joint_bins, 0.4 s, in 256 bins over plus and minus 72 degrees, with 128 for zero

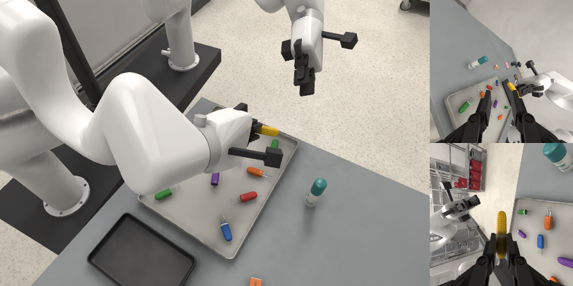R joints -34 -14 40 133 78 61 -35, 506 -108 1027, 23 81 -54, 7 -57 -82, 17. L joints 10 4 -1 126 96 63 -67, 564 70 1034, 28 -93 -22, -40 -32 86, 34. Camera 613 -440 1465, -29 51 -81, 89 45 -3

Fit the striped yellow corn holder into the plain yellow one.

126 120 126 132 107 129 117 0 129 131 128 122 108 126 116 96
